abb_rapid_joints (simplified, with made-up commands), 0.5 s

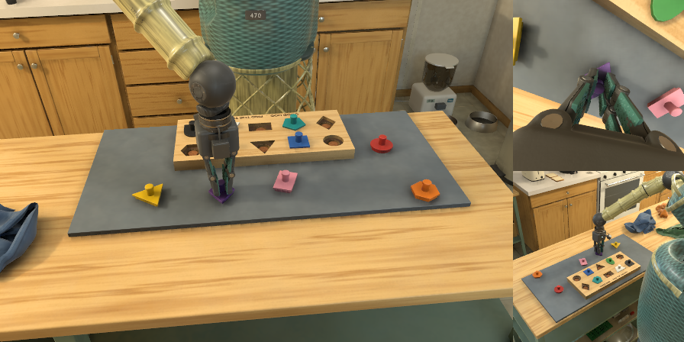R joints 119 19 41 98 -62 -52 41, 761 -63 47, 0 -1 -100, -27 96 -1, 14. Torso joints 643. Base. Camera 1520 51 645, -80 -4 -60, -3 100 -2
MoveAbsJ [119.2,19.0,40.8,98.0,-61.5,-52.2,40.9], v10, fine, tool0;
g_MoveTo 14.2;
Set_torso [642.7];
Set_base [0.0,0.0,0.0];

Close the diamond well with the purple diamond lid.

MoveAbsJ [124.4,17.6,43.6,103.3,-59.5,-54.0,45.9], v200, fine, tool0;
g_MoveTo 9.7;
Set_base [0.1,0.0,0.0];
